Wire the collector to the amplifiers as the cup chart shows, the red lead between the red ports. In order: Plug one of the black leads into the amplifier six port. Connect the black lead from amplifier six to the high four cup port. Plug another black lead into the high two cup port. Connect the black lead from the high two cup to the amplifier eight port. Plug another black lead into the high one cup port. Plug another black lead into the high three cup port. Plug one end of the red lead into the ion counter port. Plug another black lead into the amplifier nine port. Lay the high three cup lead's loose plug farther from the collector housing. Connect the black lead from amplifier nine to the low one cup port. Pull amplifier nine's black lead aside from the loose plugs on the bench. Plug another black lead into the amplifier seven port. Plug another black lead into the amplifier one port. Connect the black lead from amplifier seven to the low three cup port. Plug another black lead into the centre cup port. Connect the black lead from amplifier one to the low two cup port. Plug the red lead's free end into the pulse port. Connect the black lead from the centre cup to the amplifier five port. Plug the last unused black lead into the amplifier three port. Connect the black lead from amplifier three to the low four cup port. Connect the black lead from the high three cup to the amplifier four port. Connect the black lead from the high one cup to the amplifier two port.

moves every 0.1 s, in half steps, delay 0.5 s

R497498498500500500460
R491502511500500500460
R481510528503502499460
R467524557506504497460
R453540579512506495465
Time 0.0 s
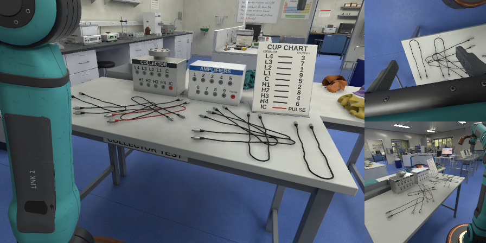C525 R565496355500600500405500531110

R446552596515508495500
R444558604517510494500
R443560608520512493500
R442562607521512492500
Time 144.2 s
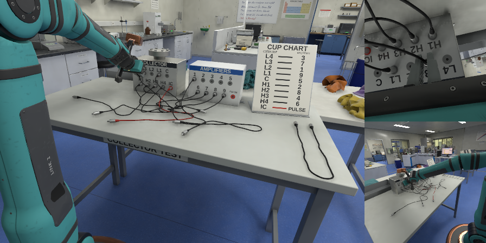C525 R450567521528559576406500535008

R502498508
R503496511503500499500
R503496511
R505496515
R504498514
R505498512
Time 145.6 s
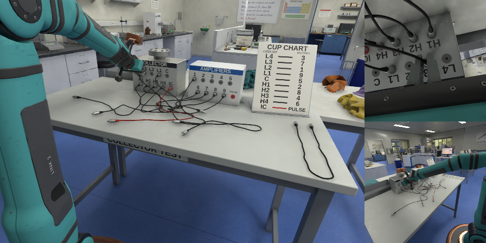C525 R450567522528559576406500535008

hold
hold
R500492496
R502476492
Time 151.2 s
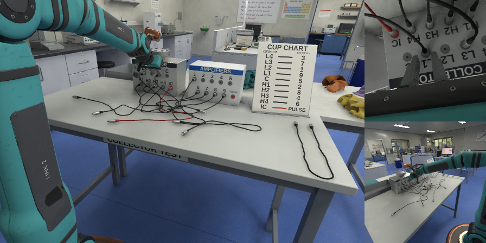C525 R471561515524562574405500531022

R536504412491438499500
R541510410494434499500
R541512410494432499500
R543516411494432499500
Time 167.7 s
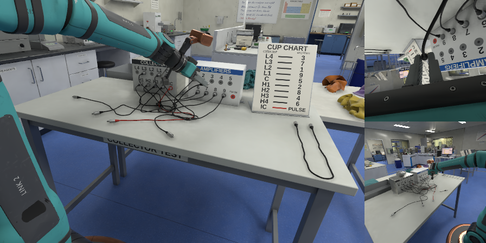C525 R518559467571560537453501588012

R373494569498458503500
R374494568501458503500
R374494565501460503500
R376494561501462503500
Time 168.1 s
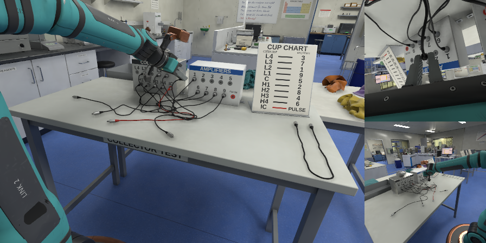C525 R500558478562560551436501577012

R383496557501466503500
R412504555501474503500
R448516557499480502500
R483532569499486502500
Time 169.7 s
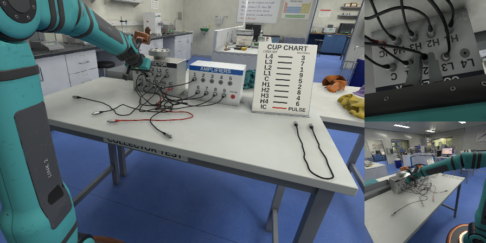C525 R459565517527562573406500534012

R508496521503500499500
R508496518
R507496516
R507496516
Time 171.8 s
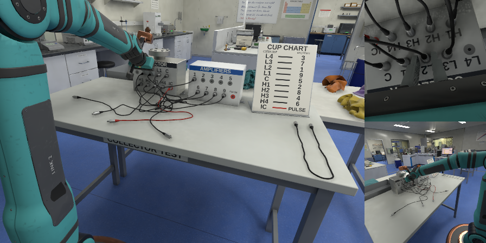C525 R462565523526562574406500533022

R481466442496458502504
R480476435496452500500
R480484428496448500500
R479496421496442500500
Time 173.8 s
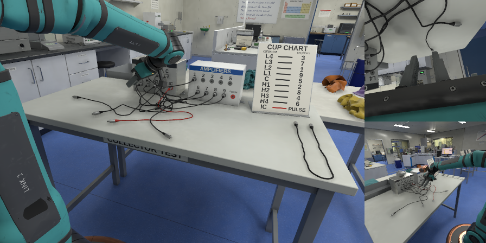C525 R448563463430564532460502408026

R484560460495462504500
R490542478496476502500
R493524489
hold
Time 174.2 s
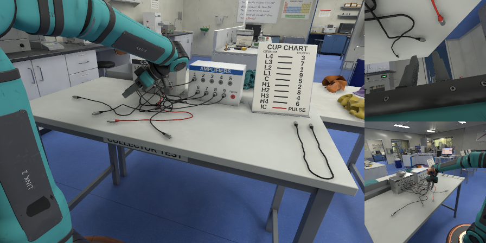C525 R446569446421562501501502400026

hold
hold
R497500498
R482510494498500499500
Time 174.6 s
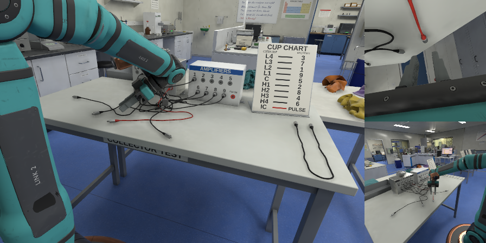C525 R443579438422559480526502403026

R467522490
R460532488498500499500
R463536488
R476534493
R487530495
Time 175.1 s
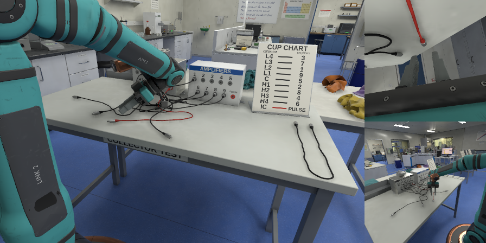C525 R443580438422559478528501404026

R495520497
hold
R498504499
R498500499
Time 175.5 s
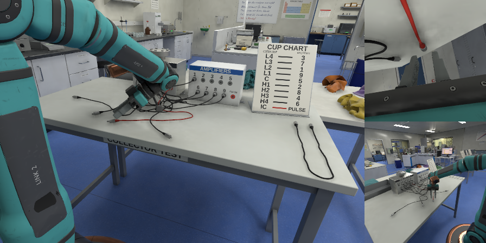C525 R437585436422559477528500404026

R498498499500500500473
hold
R499498497
hold
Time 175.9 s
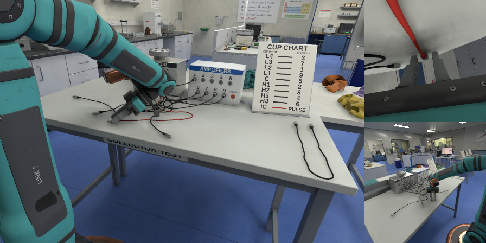C525 R436589436422559477528500404026

hold
hold
R502478501500504500500
R508458502500508500500
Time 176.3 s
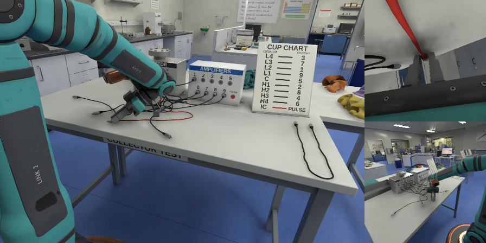C525 R436589436422559477528500404012

R523436509500520500500
R543428514500530500500
R572430524500542500500
R596442531500548500500
R612458538500554500500
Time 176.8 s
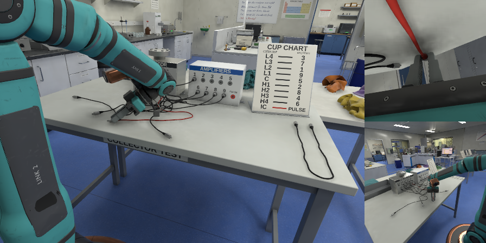C525 R436588436422559478527499404012

R621470539501558498500
R625478541501562498500
R627482540501566498500
R627482540501568498500
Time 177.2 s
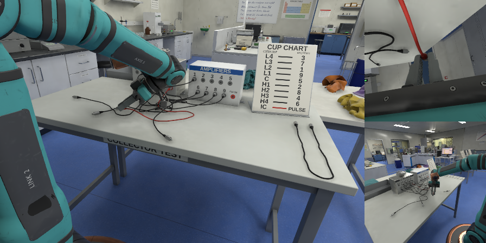C525 R445576439419559493508499400012

R628484538501568498500
R627484540501568498500
R629484541501568498500
R629484541501570498500
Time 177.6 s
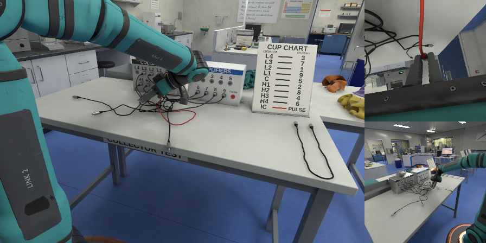C525 R466571446422559521474499404012

R629484541502570497500
R631484542502570497500
R630484544500570496500
R630486546499568497500
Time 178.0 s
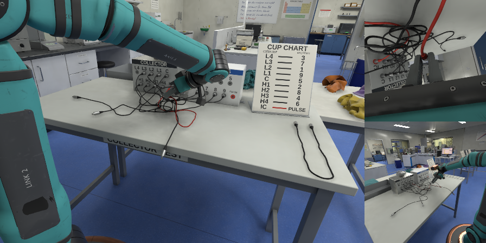C525 R488568453436559550438498422012

R631486549499568497500
R632492552501566498500
R629502553502564497500
R621516555502560497500
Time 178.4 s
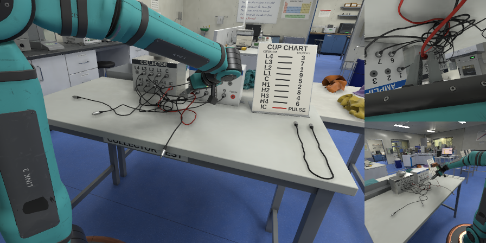C525 R511566460461559571412499453012

R609534555500558496500
R586552551500550496500
R562564544499542497500
R537564531501532498500
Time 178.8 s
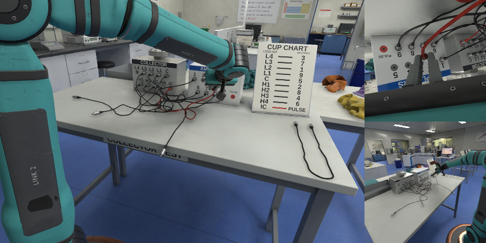C525 R535564468491560580400498490012

R520554521501522498500
R507534511
hold
hold
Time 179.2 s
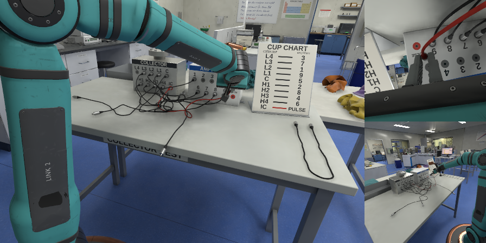C525 R554572478520560578403499525012

hold
hold
hold
hold
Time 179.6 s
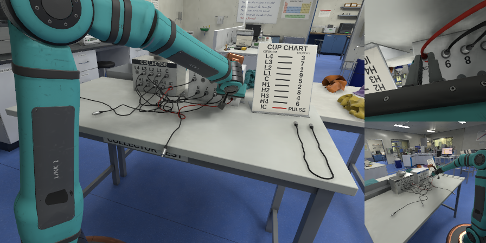C525 R557580481528559576406500535012

R496496500
hold
hold
hold
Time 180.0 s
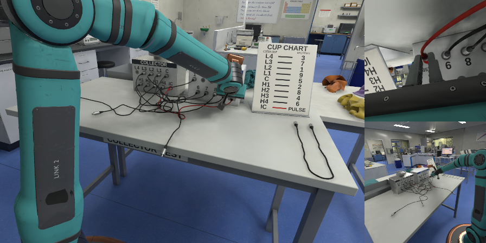C525 R557580481528559576406500535012

hold
R500496507
R504494514
R506494522
R507496523
R506496522501500498500
R505494519
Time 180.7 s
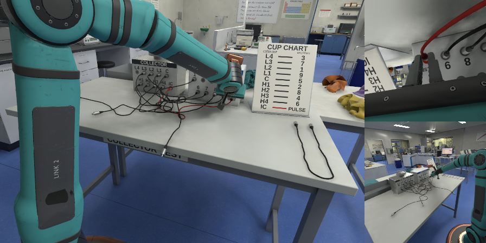C525 R557580481528559576406500535012

R504494516
R504496516
hold
hold
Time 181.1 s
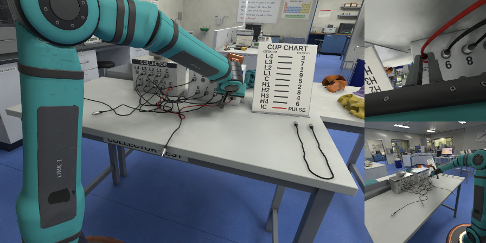C525 R558580484528559576406500535012

R500498507
R498498503501502498500
R499498502
hold
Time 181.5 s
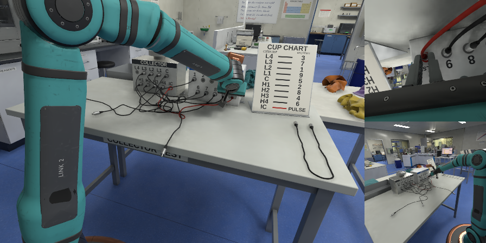C525 R559579486528560575406500534012

hold
R498498503508498498500
R497498501512500495510
R497498501512500495505
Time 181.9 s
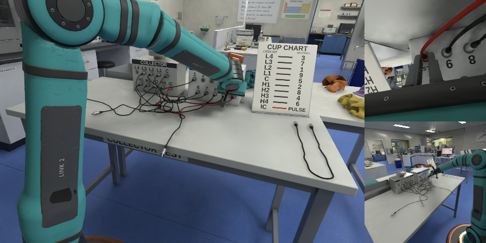C525 R559579486528560575406500535012

R496500495
R490506478497500501500
R485516463491500504500
R485514466491500504500
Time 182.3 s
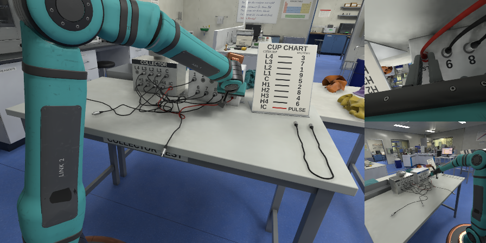C525 R559579486528558576406500535014

hold
R497500494497500501500
hold
hold
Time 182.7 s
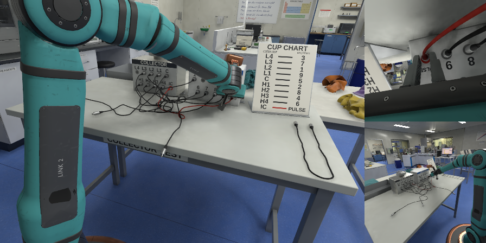C525 R558581485529556578406500535017

R497498498
hold
hold
R497496498
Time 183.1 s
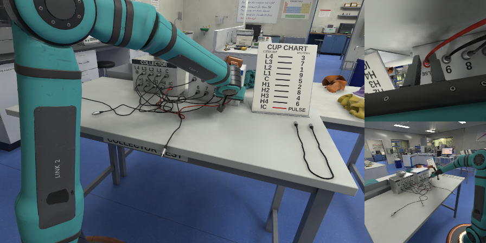C525 R557582482528559576406500535017

R497496498500500500482
hold
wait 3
R501496503
R502496504501500498500
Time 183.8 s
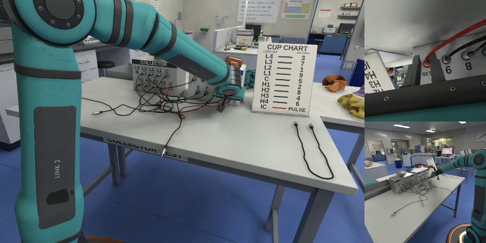C525 R557582481528559576406500535010

R503496506
hold
R504496509
R505496512
R505496515
R504498516
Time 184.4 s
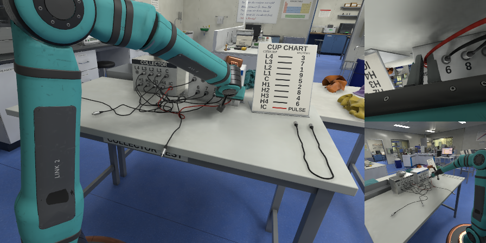C525 R557582481528559576406500535008

hold
R500498507
R499498502
R498498499500500500500
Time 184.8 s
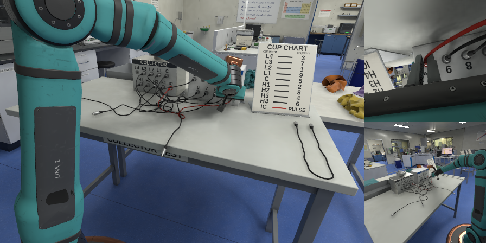C525 R557582482528559576406500535008

hold
hold
hold
R498498499500500500514
